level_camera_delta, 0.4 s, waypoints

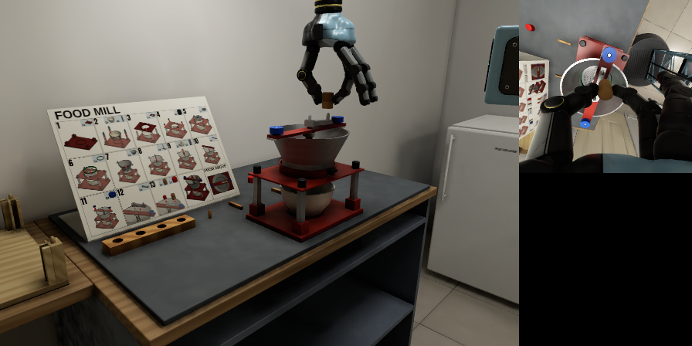R 159 90 916, 5 100 -1, 86 -5 -51, 19, tips 0 -23 175, 30 95 176, 0 20 177, -30 94 176. Base. Camera 393, 0 29 96, 100 0 0

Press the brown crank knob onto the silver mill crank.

R503503509501500500485t500519493i500501500m500471487r500500500 B500500500
